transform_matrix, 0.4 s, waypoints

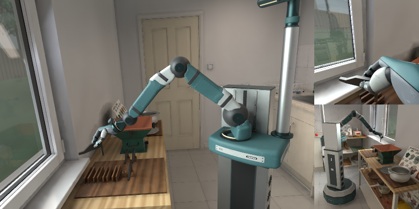R 470 -575 246, 67 -15 -73, -13 -99 9, 4, tips 15 37 124, 20 55 126, 4 56 125. Base. Camera 955 319 668, -72 -65 -23, -66 75 -6
matrix: 0.733 -0.127 0.668 0.470 -0.035 -0.988 -0.150 -0.575 0.679 0.087 -0.729 0.246; gripper: 0.004; thumb: 0.015 0.037 0.124; index: 0.020 0.055 0.126; middle: 0.004 0.056 0.125
base: 0.000 0.000 0.000

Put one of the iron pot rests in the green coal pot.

matrix: 0.667 -0.353 0.656 0.311 -0.110 -0.918 -0.382 -0.581 0.737 0.182 -0.651 0.301; gripper: 0.000; thumb: 0.021 0.068 0.109; index: 0.019 0.034 0.116; middle: 0.005 0.047 0.120
